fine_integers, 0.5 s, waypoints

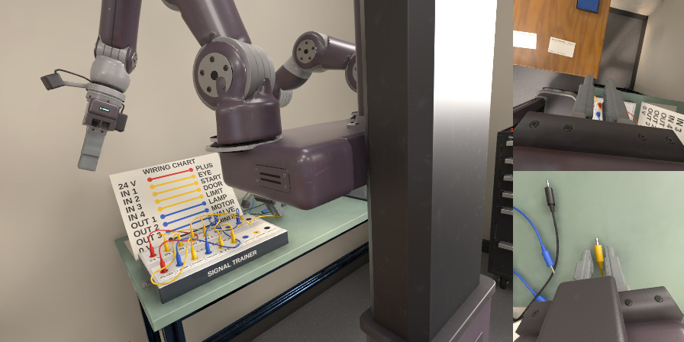R 476 -173 850, 9 -49 -87, -99 -17 0, 21. L 303 407 1178, 0 43 -90, 100 1 0, 18. Base. Camera -330 429 1240, 81 -54 -22, -57 -81 -12
47648,-17262,84992,21053,-17796,5598,2055,30307,40709,117801,-19726,-19848,-4450,1757,0,0,0

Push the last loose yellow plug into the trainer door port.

47682,-17449,84351,21055,-17795,5597,0,30269,40716,117802,-19825,-19757,-4477,1758,1,1,-1
